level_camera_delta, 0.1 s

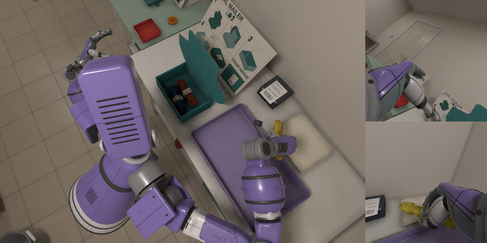R 372 792 206, 22 89 40, 97 -18 -14, 28, tips 15 24 124, 21 66 125, 4 69 125, -13 69 121. L -320 790 636, 99 -2 13, 13 33 -93, 96, tips 15 12 123, 21 -106 124, 4 -106 125, -13 -107 122. Base. Camera 1004, 0 95 33, 100 0 0

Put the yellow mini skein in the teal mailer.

R450484516501481505485t500511497i500494498m500495498r500500500 L500500500 B500500500
